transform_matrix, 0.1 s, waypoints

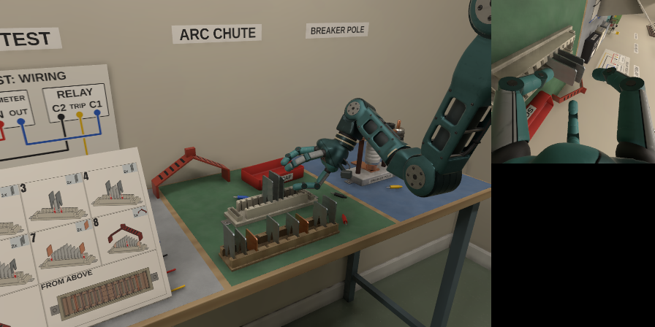R 495 -36 972, 65 66 -39, 42 12 90, 71, tips 0 -44 153, 38 22 153, -38 22 152. Base. Camera 41 744 1361, 57 -73 -38, -79 -62 -1
matrix: -0.636 0.421 0.647 0.495 0.746 0.117 0.656 -0.036 0.200 0.899 -0.389 0.972; gripper: 0.071; thumb: 0.000 -0.044 0.153; index: 0.038 0.022 0.153; middle: -0.038 0.022 0.152
base: 0.000 0.000 0.000

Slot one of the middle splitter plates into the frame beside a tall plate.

matrix: -0.490 0.461 0.739 0.487 0.801 -0.097 0.591 -0.032 0.344 0.882 -0.322 0.982; middle: -0.038 0.022 0.153
base: 0.000 0.000 -0.001
